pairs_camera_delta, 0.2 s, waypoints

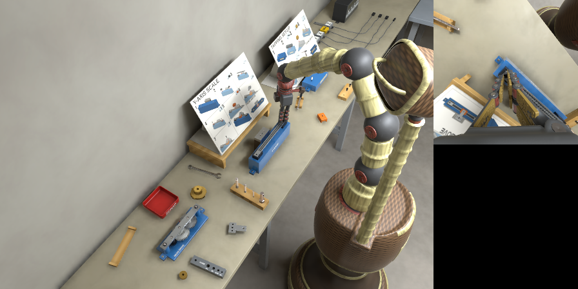R 318 -128 1889, 6 65 75, 19 74 -65, 7. Base. Camera 1472, -7 -66 -75

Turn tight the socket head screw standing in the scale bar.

position x=+0 y=-3 z=+2 rotation rx=+2.0 ry=+20.4 rz=+23.9 grip=-7 | base forward=+0 left=+0 turn_left=+0.0
